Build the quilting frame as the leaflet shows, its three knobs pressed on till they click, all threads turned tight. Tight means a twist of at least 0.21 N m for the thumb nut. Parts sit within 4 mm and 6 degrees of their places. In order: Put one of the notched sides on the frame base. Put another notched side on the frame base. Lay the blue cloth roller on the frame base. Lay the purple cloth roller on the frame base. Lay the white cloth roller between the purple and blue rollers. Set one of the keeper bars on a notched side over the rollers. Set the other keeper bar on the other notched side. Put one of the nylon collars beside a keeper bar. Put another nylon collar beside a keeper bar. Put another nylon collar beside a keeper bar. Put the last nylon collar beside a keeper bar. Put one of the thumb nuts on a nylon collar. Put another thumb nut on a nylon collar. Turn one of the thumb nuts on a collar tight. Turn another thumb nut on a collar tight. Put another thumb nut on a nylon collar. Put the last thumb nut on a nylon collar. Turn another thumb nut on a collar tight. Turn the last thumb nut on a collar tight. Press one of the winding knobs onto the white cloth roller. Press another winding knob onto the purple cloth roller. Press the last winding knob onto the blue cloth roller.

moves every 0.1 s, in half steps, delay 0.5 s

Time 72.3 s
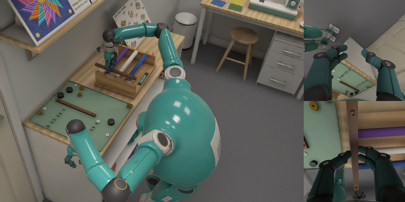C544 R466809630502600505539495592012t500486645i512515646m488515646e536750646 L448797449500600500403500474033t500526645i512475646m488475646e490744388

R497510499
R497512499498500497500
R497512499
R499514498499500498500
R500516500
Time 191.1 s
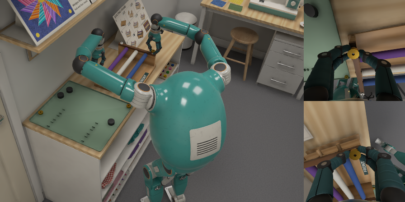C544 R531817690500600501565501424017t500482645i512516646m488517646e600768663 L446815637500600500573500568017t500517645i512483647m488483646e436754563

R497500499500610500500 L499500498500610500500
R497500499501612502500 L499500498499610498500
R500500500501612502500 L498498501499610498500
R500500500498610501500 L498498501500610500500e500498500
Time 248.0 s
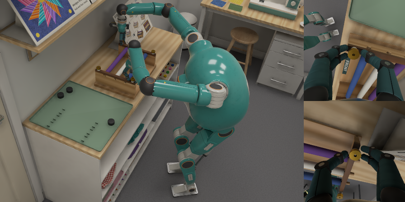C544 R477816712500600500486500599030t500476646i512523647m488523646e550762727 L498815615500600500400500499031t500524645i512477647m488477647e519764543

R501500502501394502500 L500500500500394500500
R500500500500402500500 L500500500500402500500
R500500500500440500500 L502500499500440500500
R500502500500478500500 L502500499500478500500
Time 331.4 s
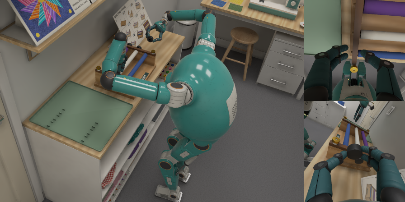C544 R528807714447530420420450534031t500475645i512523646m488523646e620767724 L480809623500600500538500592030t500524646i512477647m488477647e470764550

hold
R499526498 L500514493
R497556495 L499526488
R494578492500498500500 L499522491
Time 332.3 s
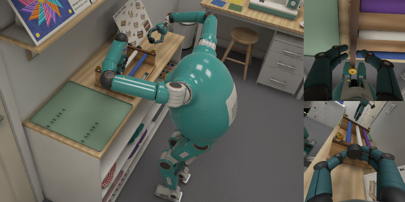C544 R529815713447530421421450534031t500475645i512523646m488523646e620774724 L480812623500600500539500592030t500524646i512477647m488477647e470766550

R500500500
hold
hold
R499500496 L500508500500498500500
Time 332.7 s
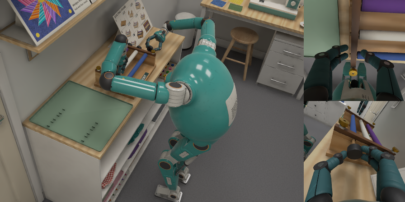C544 R527826709448530420420450534031t500475645i512523646m488523646e619780724 L480813623500600500539500592030t500524646i512477647m488477647e470766549

R498502489 L501516502
R497502488 L501522502
R495500489 L500524500
R494500487 L500526500
R493500486 L500522500
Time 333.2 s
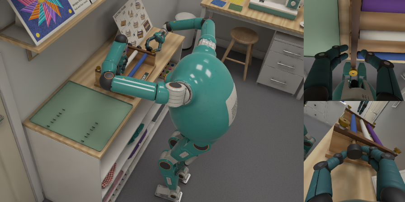C544 R527826708447530420420450534031t500475645i512523646m488523646e619780724 L480813623500600500539500592030t500524646i512477647m488477647e470766549

R494500484 L500514500
R496500486
R494500487
R494500487
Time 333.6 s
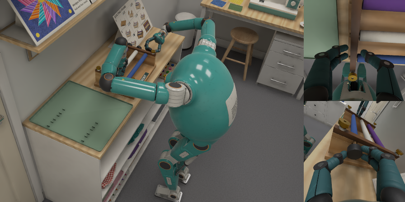C544 R526826705447530420420450534031t500475645i512523646m488523646e619780724 L480818623500600500538500592030t500524646i512477647m488477647e469769549

R496500491
Rt500518494i500484495m500484495
Rt500521493i500482494m500482494
Rt500523491i500481493m500480493
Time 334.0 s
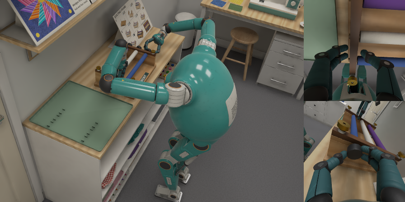C544 R524826702447530420420450534031t500475645i512523646m488523646e619780724 L480820623500600500538500592030t500524646i512477647m488477647e469770549

Rt500524491i500480493
Rm500480493
Lt500494500i500505500m500505500
hold
Li500505500m500505500
Lt500494500i500505500m500505500
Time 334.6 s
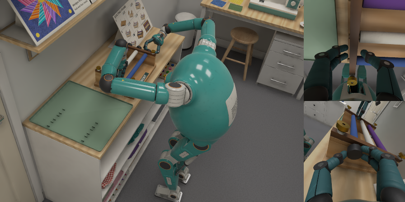C544 R524826702447530421421450534031t500475645i512523646m488523646e619780724 L480820623500600500538500592030t500524646i512477647m488477647e469770549

Lt500495500i500505500m500505500
Lt500494500i500501500m500501500
Lt500499499i500502499m500502499
Lt500490496i500509497m500509497
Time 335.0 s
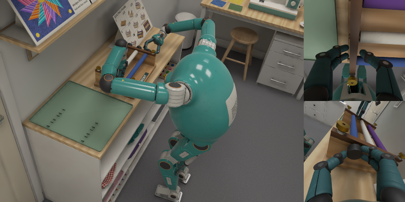C544 R524826702447530421420450534031t500475645i512523646m488523646e619780724 L480820623500600500538500592021t500519646i512481647m488481647e469770549

Lt500482491i500517494m500516494
Lt500475487i500521491m500521491
L500504500t500476487
L501508502i500520491
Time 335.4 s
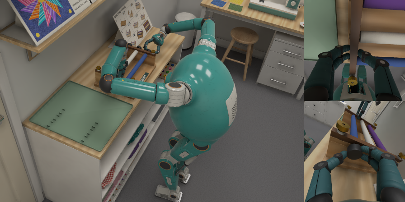C544 R524826702447530421420450534031t500475645i512523646m488523646e619780724 L480820623500600500538500592015t500515646i512483647m488483647e469770549

L501512502
L501510502502500499500m500520492
R496500491
R494500487
R492498484
R492498481
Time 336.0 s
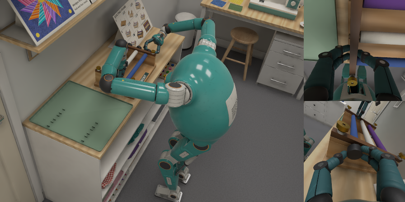C544 R524826702447530421421450534031t500475645i512523646m488523646e619780724 L480821623500600500538500592012t500513645i512484646m488484646e469770549

R491498479
hold
R496500486t500525490i500481494
R498500494
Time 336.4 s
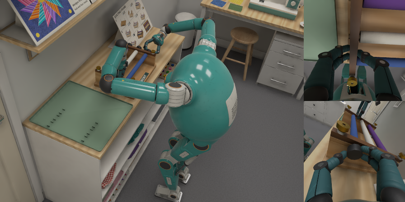C544 R524826701447530421421450534031t500475645i512523646m488523646e619779724 L480821623500600500538500592012t500513644i512484646m488484646e469770549

R501500502
R503500508
R505500511 L500510500500500500500
R506500516t500519493i500485495m500485495
R504500514t500518494i500486496m500486496
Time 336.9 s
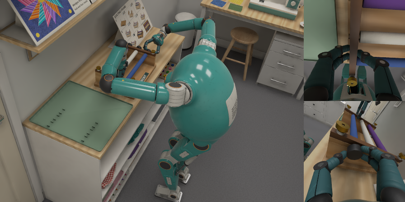C544 R524826701447530421421450534031t500475645i512523646m488523646e619779724 L480821623500600500538500592012t500513644i512484646m488484646e469770549

Rt500519493m500485495
Rt500522492i500483495m500483495
Rt500524490i500481493m500481493
Rt500525490i500480493m500480493
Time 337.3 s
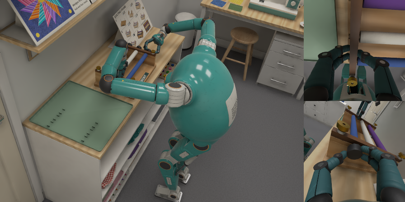C544 R525826703447530420420450534031t500475645i512523646m488523646e619780724 L480821623500600500538500592012t500513644i512484646m488484646e469770549

R502500506 L500506500
R499500498 L500500500
R497500495 L500498500
Rt500523491i500482494m500482494 L500498500
Rt500518494i500486496m500486496
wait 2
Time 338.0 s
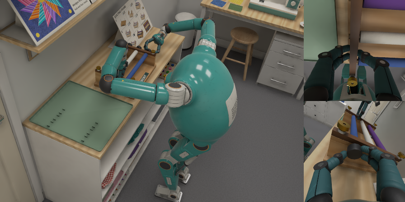C544 R525826703447530420420450534031t500475645i512523646m488523646e619780724 L480821623500600500538500592012t500513645i512484646m488484646e469770549

Rt500509497i500493498m500493498 L500498500t500488495i500511496m500511496
Rt500501500i500499500m500499500 L500496500t500500499i500501500m500501500
R501500502t500499500i500501500m500501500 Lt500501500i500499500m500499500
Rt500498500i500503500m500503500 L500496500t500502500i500497500m500497500
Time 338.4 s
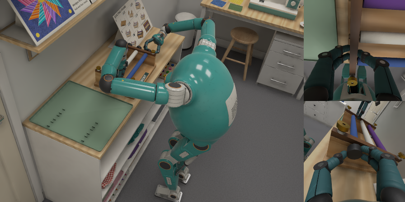C544 R524826702447530420420450534032t500474645i512523646m488523647e619780724 L480820623500600500538500592012t500513645i512484646m488484646e469770549

R502502503t500497500i500504500m500504500 L500496500t500503500i500496500m500496500
R502502506t500493500i500509500m500509500 L500494500t500508500i500494500m500494500
R509500521i500507500m500507500 L500482500m500496500
R516498535t500496500 L500464500i500498500
R520488544 L500446500
R521476549 L500436500t500501500
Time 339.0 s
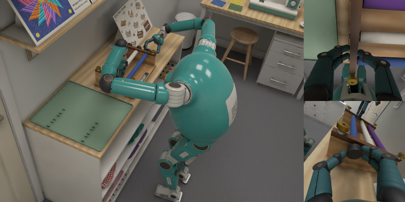C544 R524826703447530420420449534037t500471645i512526647m488526647e619780724 L480819623500600500538500592018t500516645i512481647m488481647e469769549

R518466545 L500444500
R516466538 L500458500
R510478522 L500478500
hold
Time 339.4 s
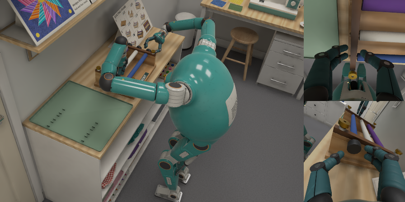C544 R527825709447530420420450534049t500466645i512532647m488533647e619779724 L480812623500600500538500592029t500523645i512477647m488477647e470766549

hold
hold
hold
hold
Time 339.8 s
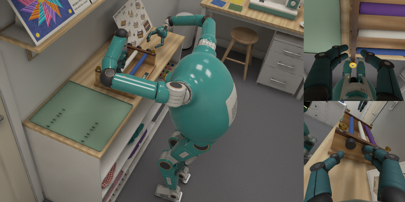C544 R531819717447530420420450534050t500466645i512533647m488533647e619776724 L480803623500600500538500592029t500524645i512477647m488477647e470761550

hold
hold
hold
hold
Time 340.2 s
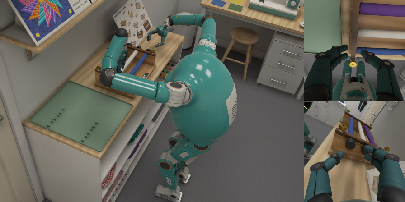C544 R531819717447530420420450534050t500466645i512533647m488533647e619776724 L480803623500600500538500592029t500524645i512477647m488477647e470761550

hold
hold
hold
hold
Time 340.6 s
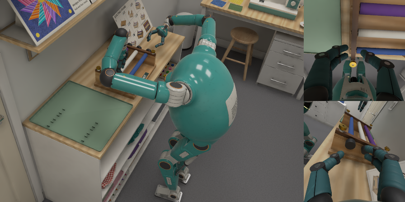C544 R531819717447530420420450534050t500466645i512533647m488533647e619776724 L480803623500600500538500592029t500524645i512477647m488477647e470761550

done
